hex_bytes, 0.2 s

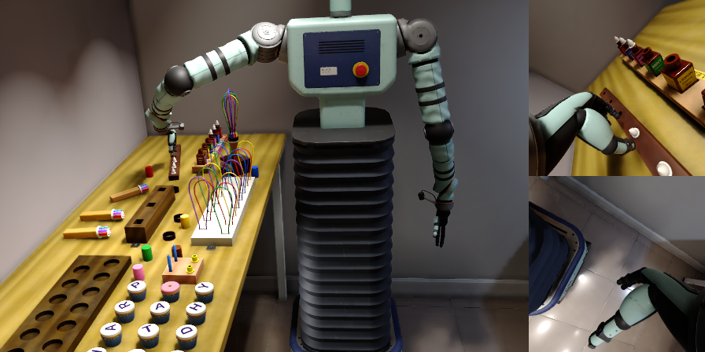R 561 1033 1858, -31 70 -64, 34 71 61, 81, tips 13 -10 103, 18 89 104, 3 90 105. L -388 708 2062, 1 100 0, -2 0 -100, 27, tips 12 -12 105, 13 -66 105, 5 -37 62. Base. Camera 1588, -2 37 93, 100 6 0

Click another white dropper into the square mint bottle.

8008008008008008000008008008008008008008008008007FE7F7859800800800CC780B7898007FD86A800800800800800800800
